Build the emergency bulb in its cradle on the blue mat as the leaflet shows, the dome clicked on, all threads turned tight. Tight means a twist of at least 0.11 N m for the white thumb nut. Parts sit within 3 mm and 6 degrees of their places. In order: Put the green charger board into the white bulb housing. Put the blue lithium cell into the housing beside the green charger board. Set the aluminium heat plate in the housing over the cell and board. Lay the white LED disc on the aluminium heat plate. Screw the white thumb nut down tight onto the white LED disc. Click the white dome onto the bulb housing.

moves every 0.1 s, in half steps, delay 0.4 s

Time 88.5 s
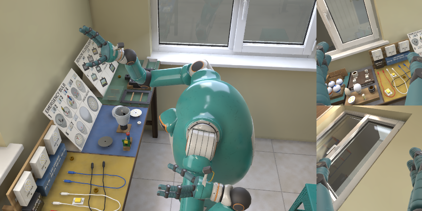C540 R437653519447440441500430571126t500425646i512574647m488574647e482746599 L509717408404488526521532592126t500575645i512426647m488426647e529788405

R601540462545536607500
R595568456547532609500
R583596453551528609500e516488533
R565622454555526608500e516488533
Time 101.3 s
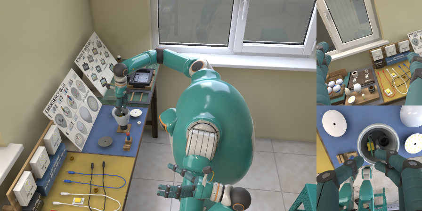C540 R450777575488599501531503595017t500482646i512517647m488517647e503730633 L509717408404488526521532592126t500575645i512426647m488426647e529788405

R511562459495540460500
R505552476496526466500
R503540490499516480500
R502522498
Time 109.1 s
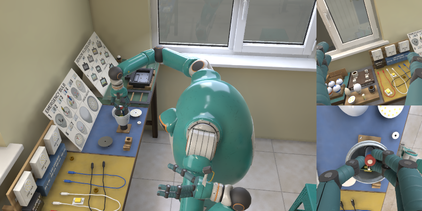C540 R448785586504600509600496505008t500486646i512511647m488510646e501727632 L509717408404488526521532592126t500575645i512426647m488426647e529788405

Rt500497500i500503500m500503500
Rt500496500i500504500m500504500
Rt500495499i500507499m500507500
Rt500498499i500505499
Ri500503499
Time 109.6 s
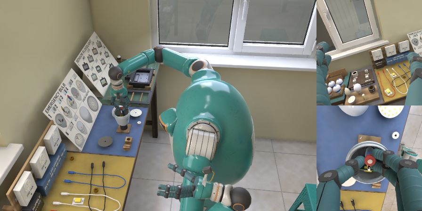C540 R448785586504600509600496505011t500484646i512513648m488511646e501727632 L509717408404488526521532592126t500575645i512426647m488426647e529788405

hold
hold
R500492498
R500474498i500499500
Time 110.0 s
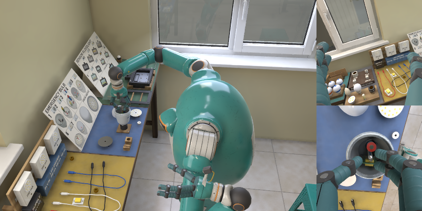C540 R448785586504600509600496505021t500480646i512519647m488517646e501727632 L509717408404488526521532592126t500575645i512426647m488426647e529788405

R500460498
R500456498
R498466498
R498484500
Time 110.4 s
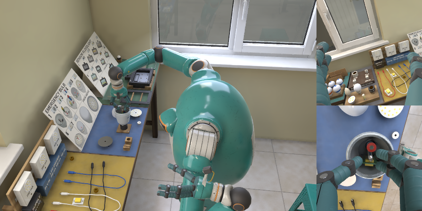C540 R448784586504600509600496505022t500480645i512519647m488518646e500726632 L509717408404488526521532592126t500575645i512426647m488426647e529788405

hold
R500500500
hold
R498492496500496502500t500492500i500509500m500509500
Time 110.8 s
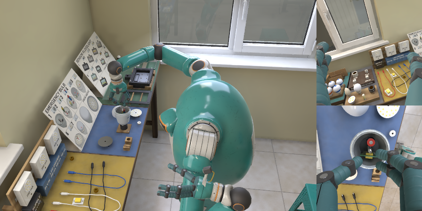C540 R448776586503600509600496505021t500480645i512518647m488518646e500723631 L509717408404488526521532592126t500575645i512426647m488426647e529788405

R495480490498490506500t500483500i500517500m500517500
R486478475497480514500t500476500i500524500m500524500
R473486454498468526500t500476500i500525500m500525500
R464500440500456534500
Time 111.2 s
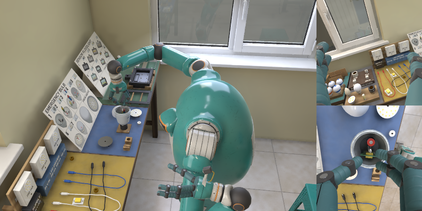C540 R447775585503600509600496506025t500478645i512520647m488520646e500723631 L509717408404488526521532592126t500575645i512426647m488426647e529788405

R460514435502446538500
R462532435506438534500
R462542437512436527500
R462552441515434513500
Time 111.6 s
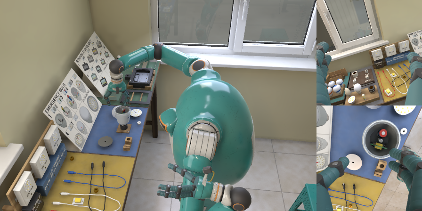C540 R441772577484599506595514529079t500451646i512547647m488547647e498723630 L509717408404488526521532592126t500575645i512426647m488426647e529788405

R463560448518434497500
R469568456519436481500
R474572464518440471500
R480574475514446465500
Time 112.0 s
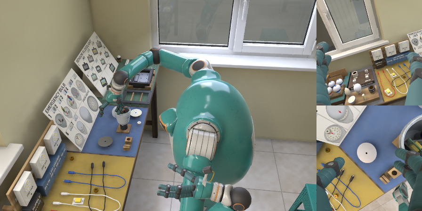C540 R433781563465594500566525570085t500449646i512550647m488550647e494729625 L509717408404488526521532592126t500575645i512426647m488426647e529788405

R485574483510454465500
R491564489506466470500
R496550496503478482500
R498530500500488494500
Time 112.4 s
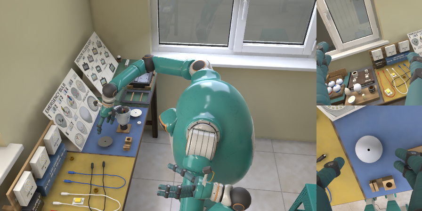C540 R427797555485599500531504595085t500449646i512550647m488550647e484733611 L509717408404488526521532592126t500575645i512426647m488426647e529788405

R500514500
hold
R500500500500500500500
R500500500
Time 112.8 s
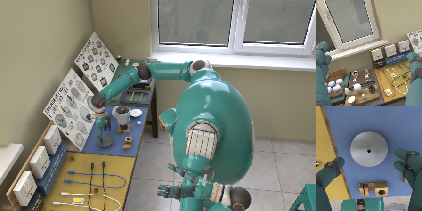C540 R426808554500600502513498599085t500449646i512550647m488550647e480737602 L509717408404488526521532592126t500575645i512426647m488426647e529788405

hold
R500506500
R500518502
R498528502
R498528500
R500524500
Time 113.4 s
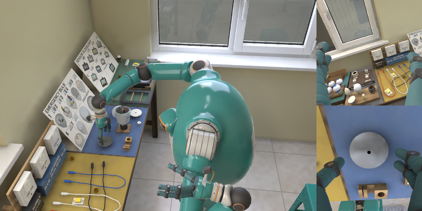C540 R426808554500600501513499599085t500449646i512550647m488550647e481738602 L509717408404488526521532592126t500575645i512426647m488426647e529788405

R500522502
R500516500
R500508500
hold
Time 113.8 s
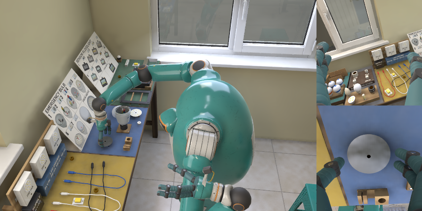C540 R426814554500600501513499599085t500449646i512550647m488550647e481740601 L509717408404488526521532592126t500575645i512426647m488426647e529788405

hold
hold
Rt500507500i500496500m500495500
hold
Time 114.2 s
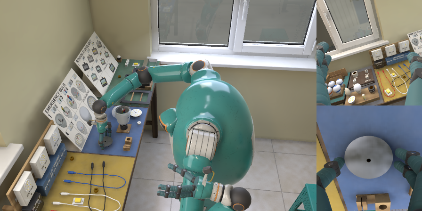C540 R426817554500600501513499599085t500449646i512550647m488550647e481742601 L509717408404488526521532592126t500575645i512426647m488426647e529788405

Rt500505500i500496500m500495500
Rt500497500i500495500m500499500
Rt500498500i500499500
Rt500501500m500498500
R500490500i500499500m500497500
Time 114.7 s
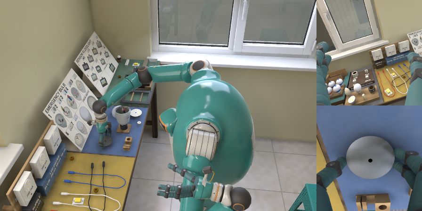C540 R426817554500600501513499599077t500454646i512547647m488547647e481742601 L509717408404488526521532592126t500575645i512426647m488426647e529788405

R500470500t500503500i500498500
R500444500m500497500
R502420502498500500500
R505404508496500500500i500498500
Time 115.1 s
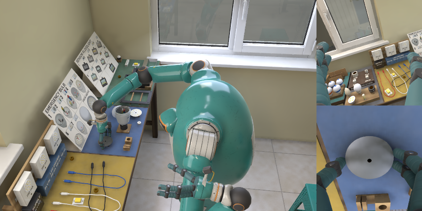C540 R426816554500600501513499599077t500452646i512546647m488546647e481741601 L509717408404488526521532592126t500575645i512426647m488426647e529788405

R515400521494500500500
R526408538494500500500t500503500
R537420554492500499500
R548438571492500499500
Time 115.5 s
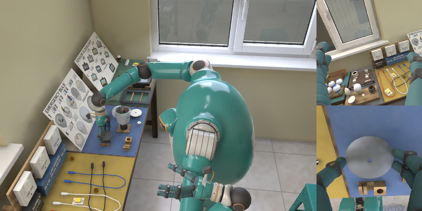C540 R426800555499600500513500599076t500452646i512546647m488545647e481733605 L509717408404488526521532592126t500575645i512426647m488426647e529788405

R557458588492500499500
R560476592492500499500
R558494590
R548506573498500498500
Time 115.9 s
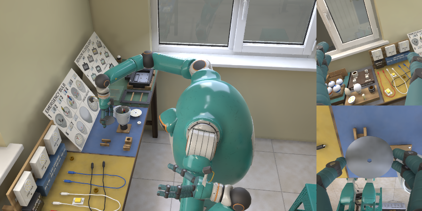C540 R434782566499600495513505599076t500452646i512546647m488545647e489725620 L509717408404488526521532592126t500575645i512426647m488426647e529788405

R533512548
R518512525
R505506510
hold
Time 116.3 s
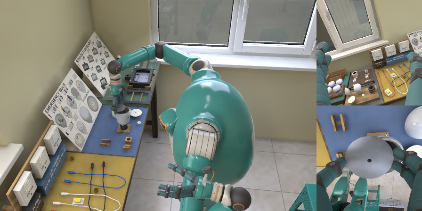C540 R446780584499600491513509599076t500452646i512546647m488545647e505722636 L509717408404488526521532592126t500575645i512426647m488426647e529788405

R500500500
hold
R500504498498500500500
R498512498
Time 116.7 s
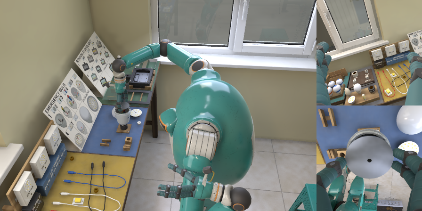C540 R449781588500600491513509599076t500452646i512546647m488545647e509722638 L509717408404488526521532592126t500575645i512426647m488426647e529788405

R498516498496500500500
R500514498
R500512498
R500510498
R500508500
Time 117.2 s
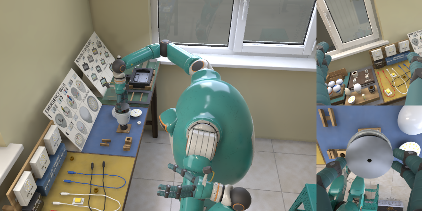C540 R449783587500599489513511598076t500452646i512546647m488545647e509723638 L509717408404488526521532592126t500575645i512426647m488426647e529788405

hold
hold
hold
Rt500501500i500499500m500499500
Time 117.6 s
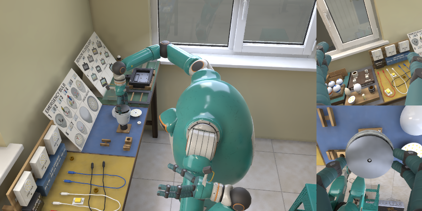C540 R449786587500599488513512598076t500452646i512546647m488545647e509724638 L509717408404488526521532592126t500575645i512426647m488426647e529788405

Rt500501500i500500501m500500501
Rt500498500i500502500m500502500
Rt500497500i500503500m500503500
Rt500496500i500504500m500504500
Rm500504500
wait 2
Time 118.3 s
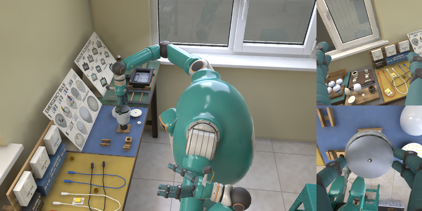C540 R449786587500599488513512598078t500452646i512547647m488547647e509724638 L509717408404488526521532592126t500575645i512426647m488426647e529788405

R500492502
R502478504502500502500
R509470515503500508500
R520474533509500517500
R534486558516502527500i500501499
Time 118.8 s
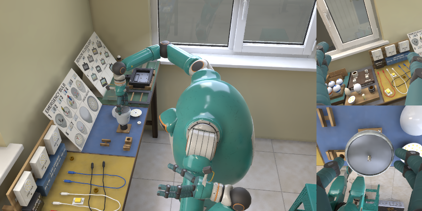C540 R449786587500599488513512598085t500448646i512550647m488551647e509724638 L509717408404488526521532592126t500575645i512426647m488426647e529788405

R549498583525504542500
R556512592528504540500
R553528585521502521500
R536548566510500501500
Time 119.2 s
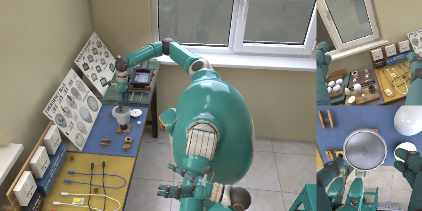C540 R451780592491599494513508599085t500448646i512550647m488551647e518718643 L509717408404488526521532592126t500575645i512426647m488426647e529788405

R518566539501500482500e502510502
R503578518494502468500
R496584506488500461500
R496580502488500465500
